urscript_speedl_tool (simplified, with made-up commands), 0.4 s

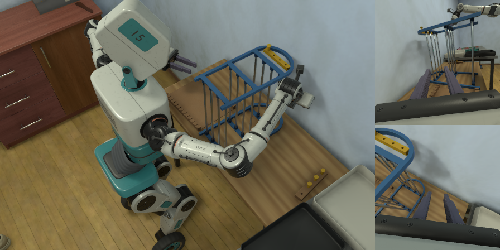R 353 1105 979, 33 81 48, 81 2 -59, 36. L -75 1265 1384, 85 0 -53, -53 0 -85, 40. Base. Camera 2189, -6 78 63, 100 8 0

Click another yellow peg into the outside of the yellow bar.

right: speedl(in_tool([-0.173, 0.145, 0.065, 0.02, -0.01, -0.04]), a=5)
right: rq_move(183)
left: speedl(in_tool([0.000, 0.000, 0.000, 0.00, 0.00, 0.00]), a=5)
left: rq_move(175)
set_base([0.000, 0.000, 0.000])
